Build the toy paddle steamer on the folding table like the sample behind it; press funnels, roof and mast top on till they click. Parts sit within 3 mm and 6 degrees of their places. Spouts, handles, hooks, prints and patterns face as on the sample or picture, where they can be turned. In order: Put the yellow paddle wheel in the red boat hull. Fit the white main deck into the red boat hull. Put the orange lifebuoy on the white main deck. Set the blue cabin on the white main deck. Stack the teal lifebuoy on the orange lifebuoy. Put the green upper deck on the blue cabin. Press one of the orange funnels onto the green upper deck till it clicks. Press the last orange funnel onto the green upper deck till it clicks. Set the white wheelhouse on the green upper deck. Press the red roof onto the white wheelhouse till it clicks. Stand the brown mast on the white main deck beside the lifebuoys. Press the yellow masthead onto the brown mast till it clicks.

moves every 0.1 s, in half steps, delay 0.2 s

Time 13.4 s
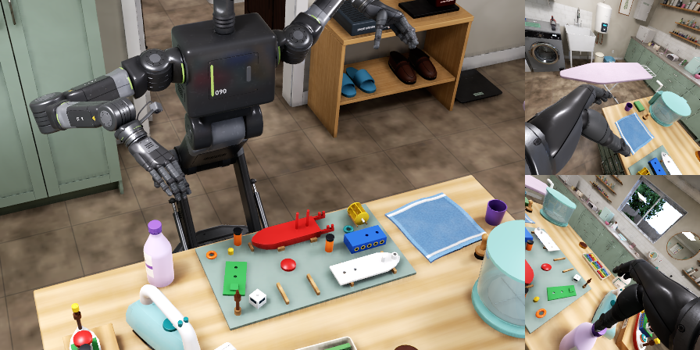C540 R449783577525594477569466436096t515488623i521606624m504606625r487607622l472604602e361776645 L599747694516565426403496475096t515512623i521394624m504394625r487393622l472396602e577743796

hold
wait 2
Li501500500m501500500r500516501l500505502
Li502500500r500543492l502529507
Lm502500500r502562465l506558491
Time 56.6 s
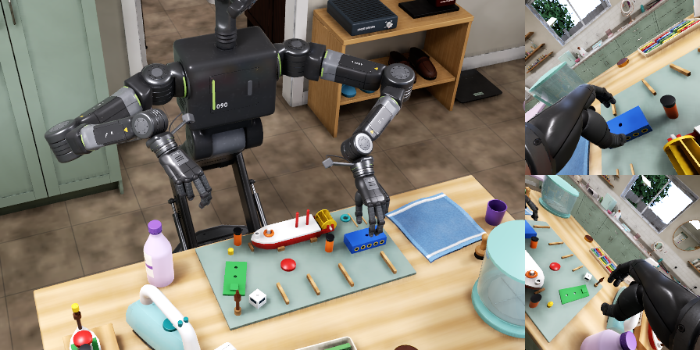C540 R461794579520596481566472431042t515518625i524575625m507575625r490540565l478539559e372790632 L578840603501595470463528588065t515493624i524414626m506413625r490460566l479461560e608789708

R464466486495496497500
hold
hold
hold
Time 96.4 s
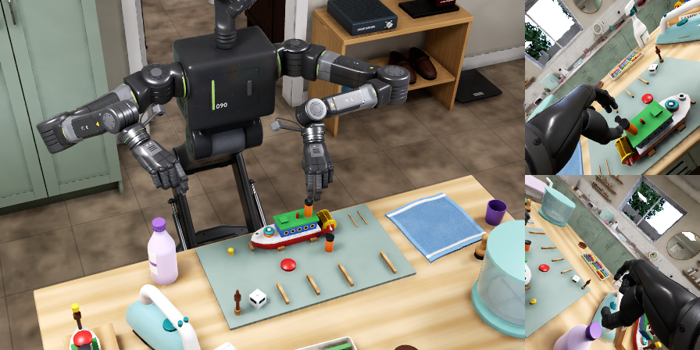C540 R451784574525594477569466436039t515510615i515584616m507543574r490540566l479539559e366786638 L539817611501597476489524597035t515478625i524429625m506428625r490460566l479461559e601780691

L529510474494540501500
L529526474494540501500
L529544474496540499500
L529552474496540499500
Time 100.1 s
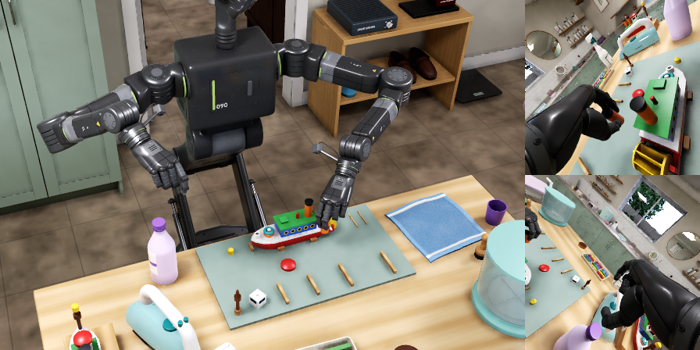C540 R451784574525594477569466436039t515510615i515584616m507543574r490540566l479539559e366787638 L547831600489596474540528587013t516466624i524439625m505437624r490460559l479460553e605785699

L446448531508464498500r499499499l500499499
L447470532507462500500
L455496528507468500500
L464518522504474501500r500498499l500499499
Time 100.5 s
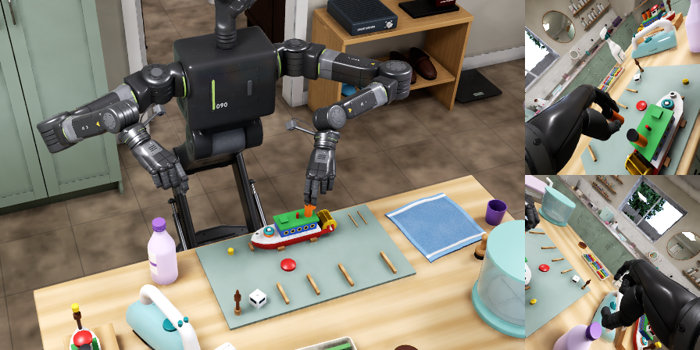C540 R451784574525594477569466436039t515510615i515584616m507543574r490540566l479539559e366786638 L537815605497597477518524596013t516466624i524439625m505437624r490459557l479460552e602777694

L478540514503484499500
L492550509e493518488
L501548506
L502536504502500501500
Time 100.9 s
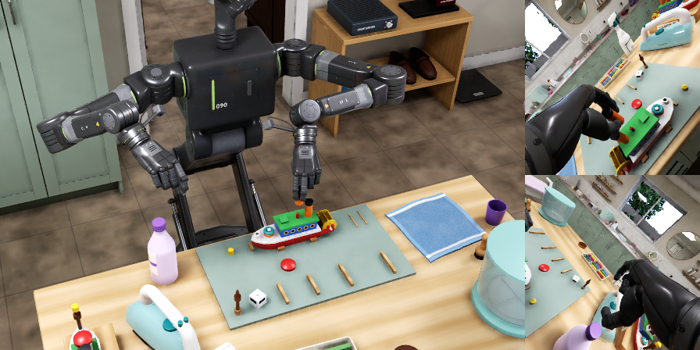C540 R451784574525594477569466436039t515510615i515584616m507543574r490540566l479539559e366786638 L530818610501598479499521598013t516466624i524439625m505437624r490457556l478458551e598777686

L501522503t501473489
hold
L501498503
hold
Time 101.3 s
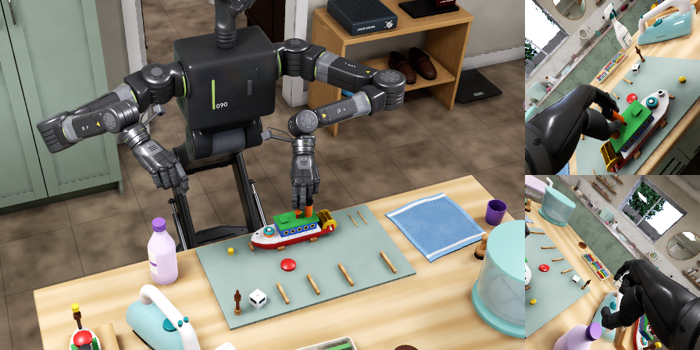C540 R451784574525594477569466436039t515510615i515584616m507543574r490540566l479539559e366786638 L530826610501598480499520598013t515466624i524439625m505437624r490457556l478458551e597781685

hold
hold
L502498501502500501500
L503498502503500502500
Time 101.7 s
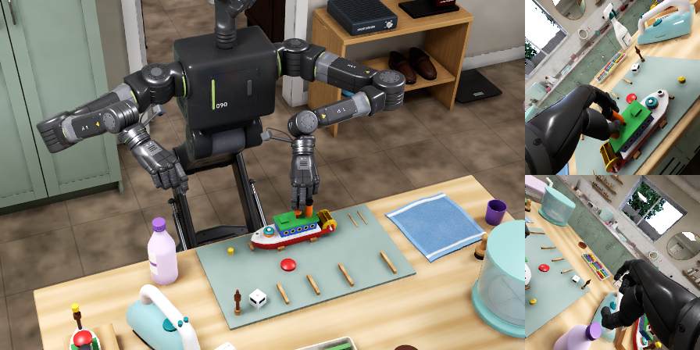C540 R451784574525594477569466436039t515510615i515584616m507543574r490540566l479539559e366786638 L530826610501598480499520598013t515466624i524439625m505437624r490457556l478458551e597781685

L502502501
L502508504
L501514503
L502512504
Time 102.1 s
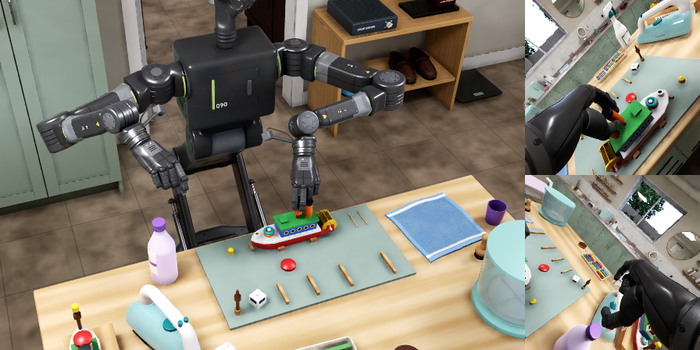C540 R451784574525594477569466436039t515510615i515584616m507543574r490540566l479539559e366786638 L530827610500598482499518598013t515466624i524439625m505437624r490457556l478458551e598781685

L501506503
hold
hold
hold
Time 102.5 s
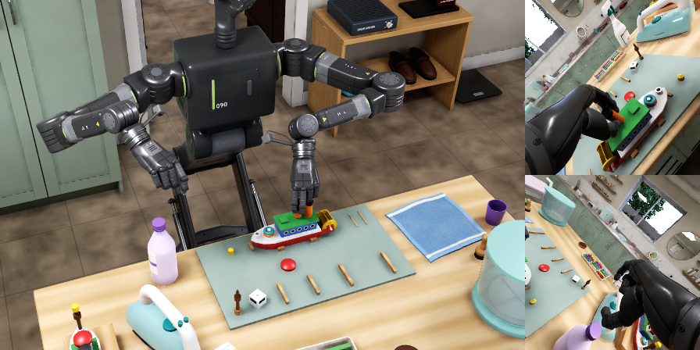C540 R451784574525594477569466436039t515510615i515584616m507543574r490540566l479539559e366786638 L530829610500598482499518598013t515466624i524439625m505437624r490457556l478458551e598782685

L501508503t502471486i498513495m500514494
L502516501t502470486i498514495
L503520502
L503516502
L503522502
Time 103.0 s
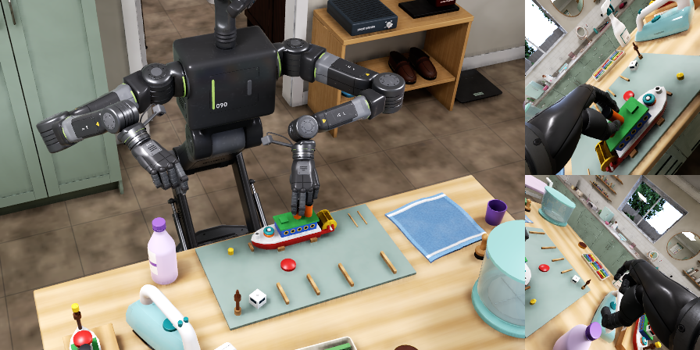C540 R451784574525594477569466436039t515510615i515584616m507543574r490540566l479539559e366786638 L530831610500598482499518598013t515466624i524439625m506437625r490457556l478458551e597784685

L502526501
hold
Lt505471486m500516493
L504514501
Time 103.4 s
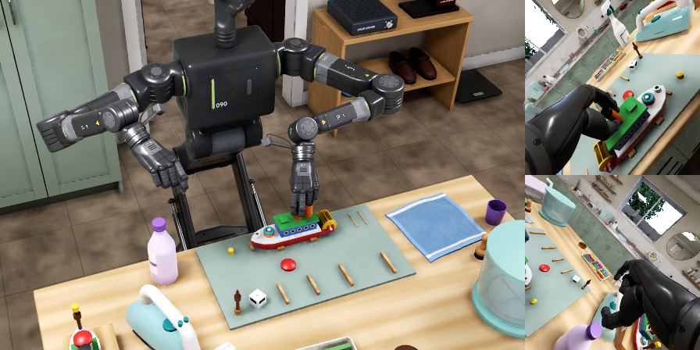C540 R451783575525594477569466436039t515510615i515584616m507543574r490540566l479539559e366786638 L530832610500598480499520598012t514465623i525439624m506436624r490457556l478458551e597785686

L504502501
L503496499
L503492499e498488496
hold
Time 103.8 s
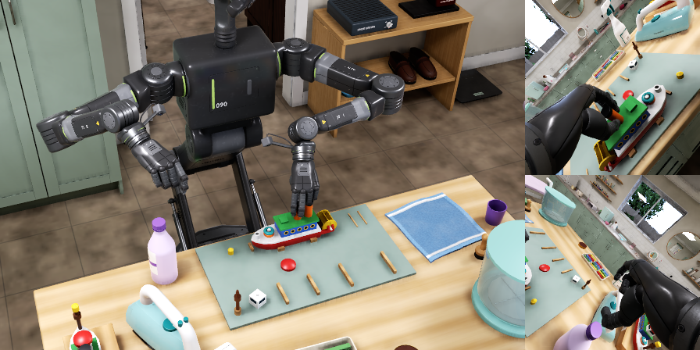C540 R451784575525594477569466436039t515510615i515584616m507543574r490540566l479539559e366786638 L530832610500598481499519598012t515464623i525439625m506436624r490457556l478458551e597785686

hold
hold
hold
hold
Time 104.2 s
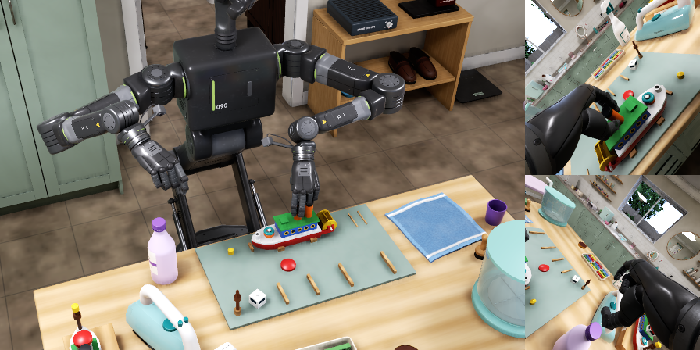C540 R451784574525594477569466436039t515510615i515584616m507543574r490540566l479539559e366787637 L530831610500598482499518598013t515465623i525439625m507436625r490457556l478458551e597783685

Rt500499501i500501501m500500501
Rt500495504i501506505m499501511
Rt501488507i504514508m498511532
Rt500483507i505516507m499540547
Rt499484504i507513503m501559538
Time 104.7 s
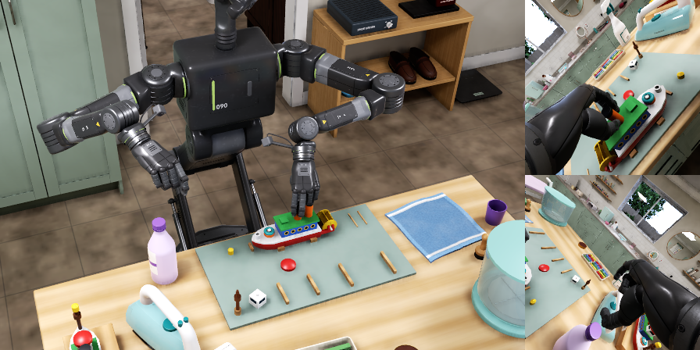C540 R451784574525594477569466436044t515507618i515589620m506543581r490540566l479539559e366787637 L530831610500598482499518598013t515465623i525439625m507436625r490457556l478458551e597783685

Rt500490500m502552518
Rt500496499i504503499m501524502
Rm500510499
hold
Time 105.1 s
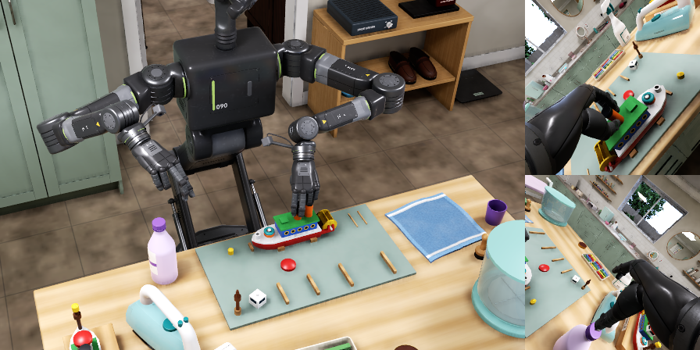C540 R451784574525594477569466436096t515488623i523605625m506601626r490540566l479539559e366787638 L530831610500598482499518598013t515465623i525439625m507436625r490457556l478458551e597783685

hold
Ri500503499
hold
hold
R517512497502512501500t500510501i500496500m500495500 L501498503
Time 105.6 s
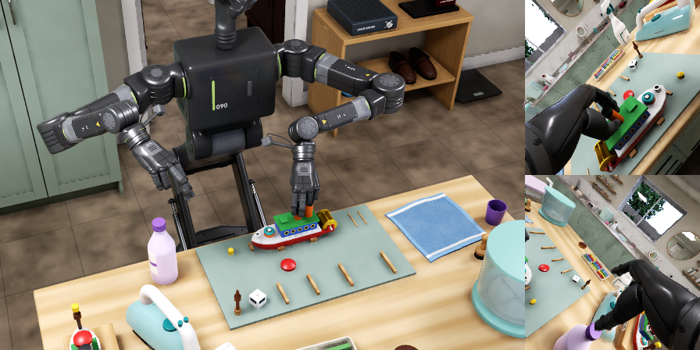C540 R451784574525594477569466436096t515488623i524603625m506607625r490540566l479539559e366787638 L530831610500598482499518598013t515465623i525439625m507436625r490457556l478458551e597783685

R532528488502526501500t500515501i500490500m500490500 Lt502478490i497510496m499512495
R551544481503540499500t500516501i500489500m500488500 Lt501492498i499503499m500504499
R560552478503550499500t500514500m500488500e551514455 L502496504t500501500i500499500m500499500
R567556475501556498500t500514500i500492499m500488500 Lt500501500
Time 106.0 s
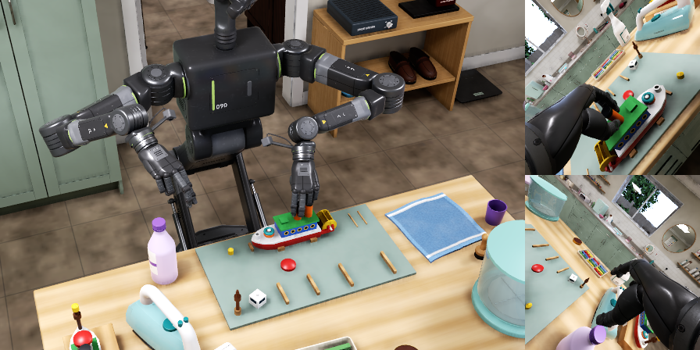C540 R455788572522594475561467428083t515500624i524596627m506599625r490540566l479539559e368788635 L530831610500598482499518598013t515465623i525439625m506436625r490457556l478458551e597783685

R568556473501558498500t500507500i500488500m500488500 Lt500501500i500498500m500498500
R568558473501556498500t500506500i500488500m500488500 Lt500501500i500498500m500498500
R569560471501558498500i500499500m500499500 Lt500506500i500494500m500494500r500501501l500501501
R566560472501558498500t500510500i500499500m500499500r500501498l500501499 L501496503t500511500i499492500m500493500r500501502
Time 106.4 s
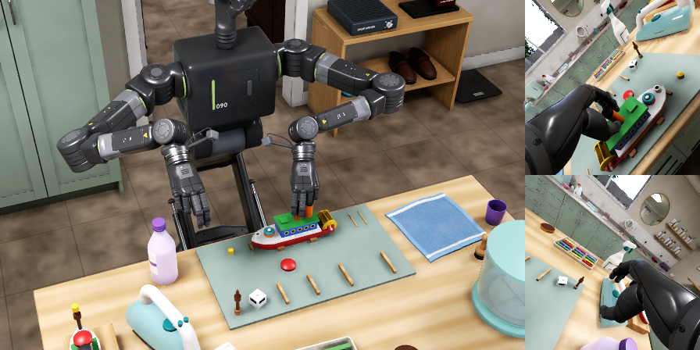C540 R468800566512595471528468409056t515513624i524584625m506584625r490540566l479539559e382792625 L530831610500598482499518598018t515468624i525437625m506433625r490457556l478458551e597783685

R566558472501556498500t500502500i500496500m500496500r500501500l500501500 L501494503t500509500i499494500m500496500r500502506l501502505
R566558472500556500500t500503500i500495500m500495500r500500499 L501476503m500500501r500501504l501501504
R566560472500556500500t500497500i500499500m500499500r500500501e632516482 L501456503m500501500r500501507l501502504
R566560469501558498500t500501500i500499500m500499500e637512492 L508434506m500501500l500501505
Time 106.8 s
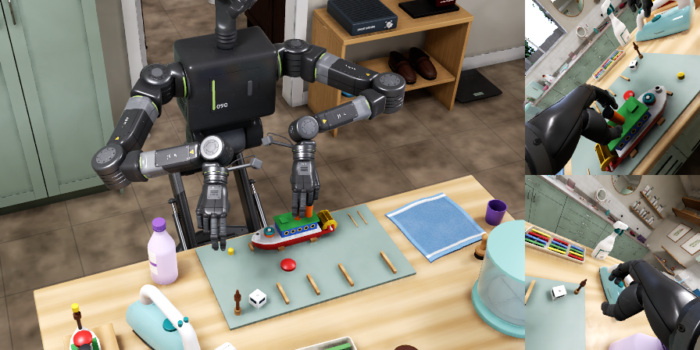C540 R481813559501595469489470405046t515519624i524579625m506580625r490541565l478539559e406798615 L530830610500598482499518598034t515477624i524429625m506427625r490459560l478460554e597783685

R564558468499556497500t500498500m500498500e641510504 L522426510t500500501r500501504
R562562471499554497500i500498500e639510518 L553432521496502499500r500500502
R557566475499548497500e635504527 L583446531493504500500
R545562482499538497500 L609460538493504500500
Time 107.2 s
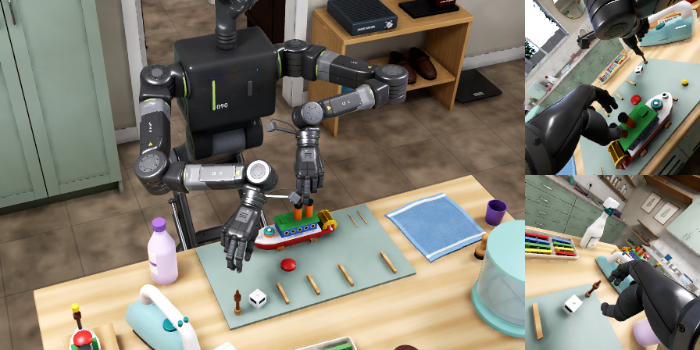C540 R493824553492595471456470415045t515518624i524578625m506578625r490541566l478540559e434801613 L532819611500598482499518598035t515478624i524429625m506428625r490460565l478461559e599777688

R532552488498528499500 L623464543493506500500
R513532494500516500500 L629468544493506500500
R501512498 L627468543490506501500
L626468542490504501500e513506619
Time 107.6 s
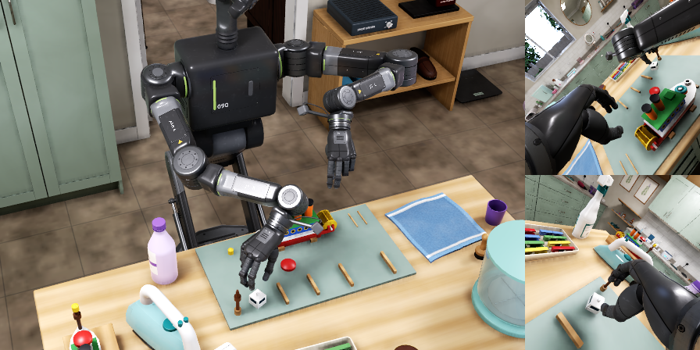C540 R503838549484595474433471432045t515517624i524577625m506577625r490541566l478540559e458802619 L557810619499597476502524597034t515478625i524429625m506428625r490459566l478461560e609776709

L627468543491504499500
L627466543493504500500
L626470542493506500500
L608474536493504500500
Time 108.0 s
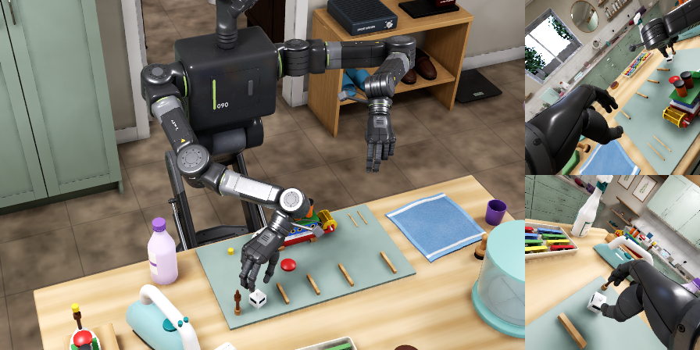C540 R503838549484595475432471433045t515517624i524577625m506577625r490541566l478540559e460801620 L584803627498595470505530595034t515478625i524429625m506428625r490459566l478461560e613777735

L582478528494504498500
L544486517
hold
hold
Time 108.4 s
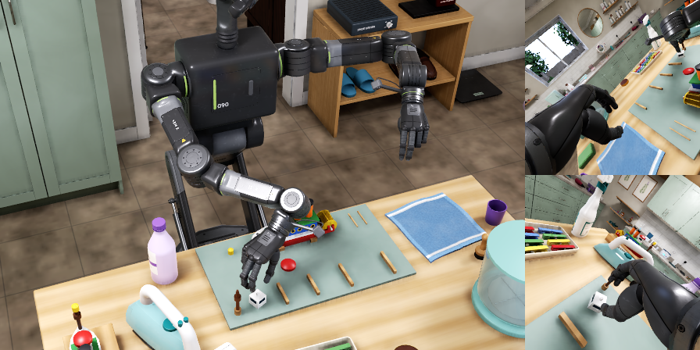C540 R503839549484595475432471433045t515517624i524577625m506577625r490541566l478540559e460802620 L603799633496594466508534594034t515478625i524429625m506428625r490459566l478461560e611779748

R497498501
hold
hold
hold
R494498501 L493496500
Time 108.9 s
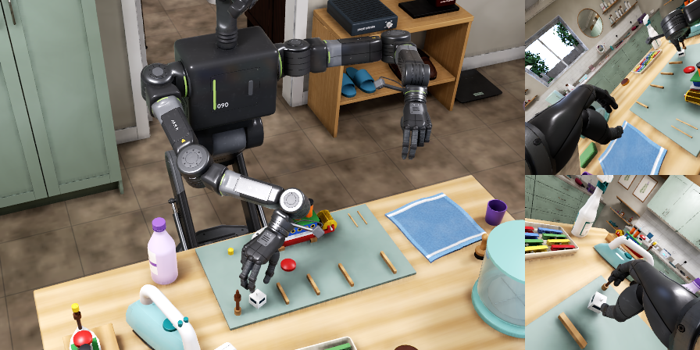C540 R503839549484595475432471433045t515517624i524577625m506577625r490541566l478540559e460802620 L605798634497594466508534594034t515478625i524429625m506428625r490459566l478461560e611780748

R493498500
hold
hold
hold
R498510499
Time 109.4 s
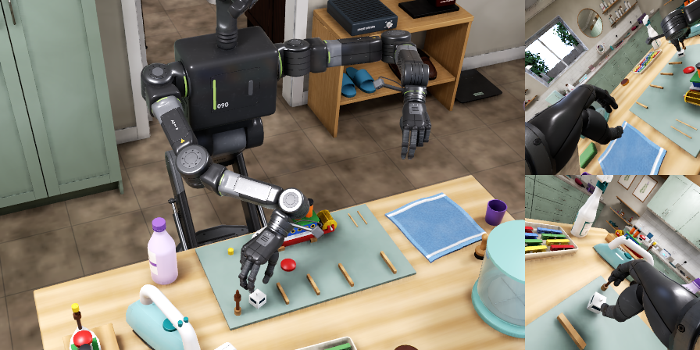C540 R502839548484595475432471433045t515517624i524577625m506577625r490541566l478540559e460802620 L605798634497594466508534594034t515478625i524429625m506428625r490459566l478461560e611779748

R499526497499498497500
R500544500
R497550501t500502500i500497500m500498500
R499542502t500503500i500498500
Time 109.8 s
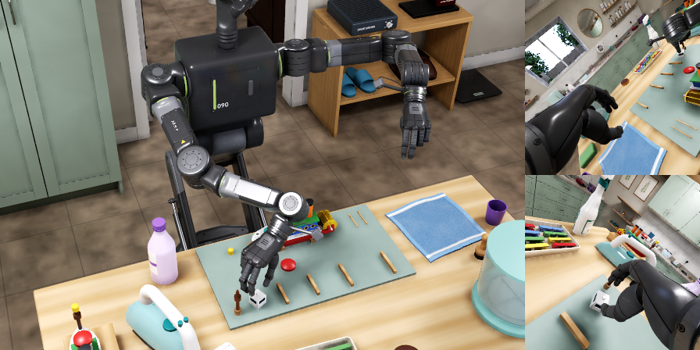C540 R503842548485596474432471432045t515517624i524577625m506577625r490541566l478540559e460803620 L605798634497594466508534594034t515478625i524429625m506428625r490459566l478461560e611779748

R499528502t500510499i500495499m500495499r500500498l501500498
R497512501t500502500i500499500m500499500r500499500l501499500
Rt500499500
Rr500500501
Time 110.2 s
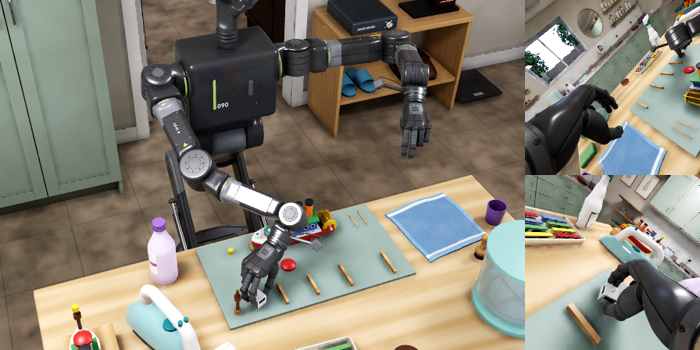C540 R503851548485596474432471432036t515522624i524573625m506573625r490541565l479540558e461807622 L605798634497594466508534594034t515478625i524429625m506428625r490459566l478461560e611779748

R496498502t500501500i500498500m500498500
Rt500508500i500492500m500492500
Rt500503500i500496500m500497500
Rt500506499i500497499m500498499r500500499l500501499
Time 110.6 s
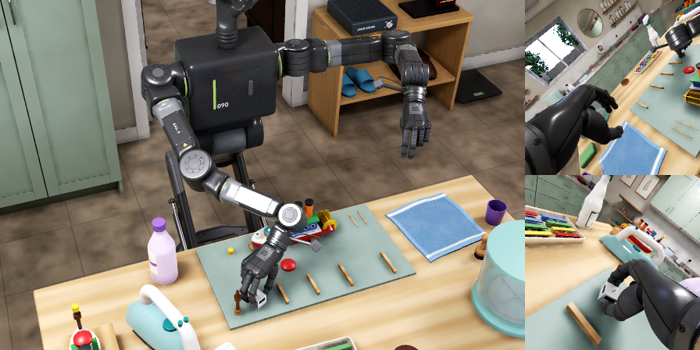C540 R503851548485596474432471432038t515520624i524573625m506574625r490540566l479539559e461807622 L605798634497594466508534594034t515478625i524429625m506428625r490459566l478461560e611779748

Rt501513497i499495498m500496498r500500497l500501498
Rt502521495i499491498m500491497l501500497
R499494502t502519495r500500497l501500497
R498480506500498500500t501519495i499490498m500490497r500500497
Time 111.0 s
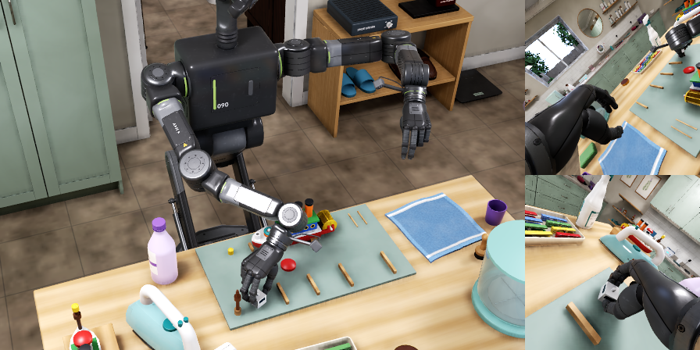C540 R503851548485596474432471432029t515525624i524569625m506570625r490540564l479539558e461807622 L605798634497594466508534594034t515478625i524429625m506428625r490459566l478461560e611779748

R501466513500494500500t501519494i499489497r500500497l500500498
R506458528500484500500r500500497l500500498
R511458545501476498500t502520494r500500497l500500498
R514464559501468498500e441508480
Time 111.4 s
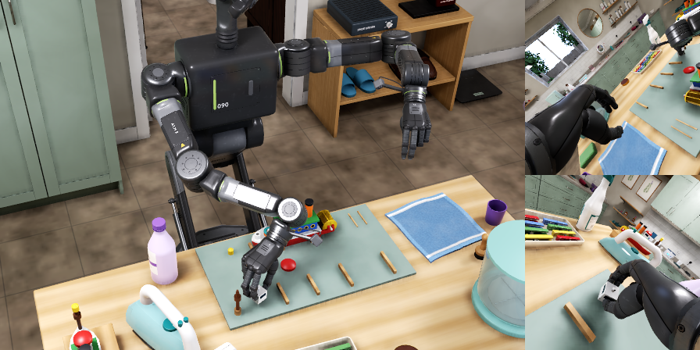C540 R503847550486596474435471430028t515526624i524568625m506569624r490540561l479539555e459807621 L605798634497594466508534594034t515478625i524429625m506428625r490459566l478461560e611779748

R515470568501462498500i499490498r500501498l500501498
R516474570503460499500
R516474573503460499500
R517474571503460499500r500501499l500501499
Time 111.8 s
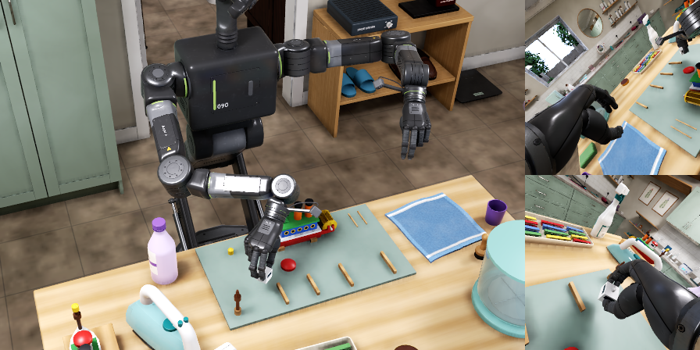C540 R507840562493596472453472416028t515526624i524568625m506569624r490540558l479540553e447809618 L605798634497594466508534594034t515478625i524429625m506428625r490459566l478461560e611780748

R517474569503462499500
R517474569503462499500e474494495
R517474571503460499500r499501499l500501499
R519474570502460501500
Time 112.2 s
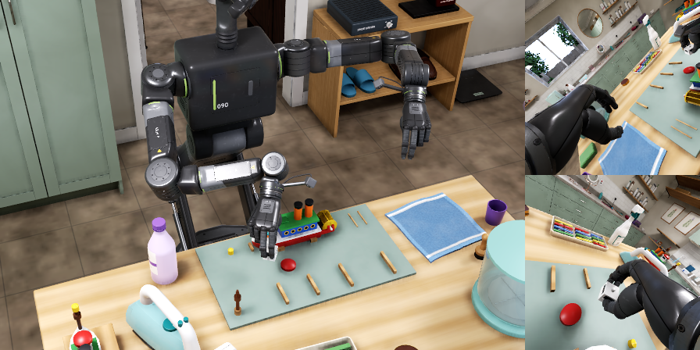C540 R511835576502596472478473406028t515526624i524568625m506569624r490541557l478541551e439810616 L605798634497594466508534594034t515478625i524429625m506428625r490459566l478461560e611780748

R519474570503460499500
R517476569503462499500
R517478569503462499500
R515488565502464501500
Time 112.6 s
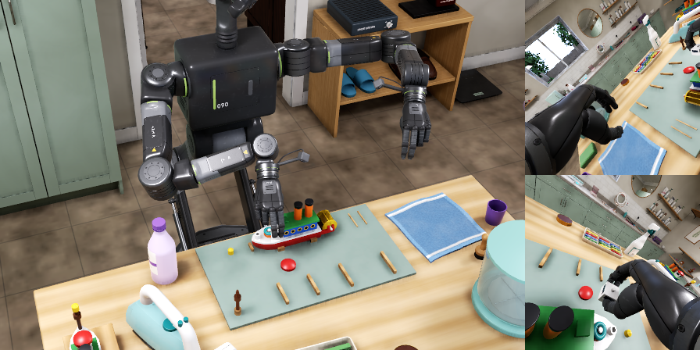C540 R516830591509596475505475403028t515526624i524568625m506569624r490542556l478542551e434809616 L605798634497594466508534594034t515478625i524429625m506428625r490459566l478461560e611779748

R513496557502466501500e491498499
R510508543503476499500e491500499
R505512525501486498500e494504501
R501510513
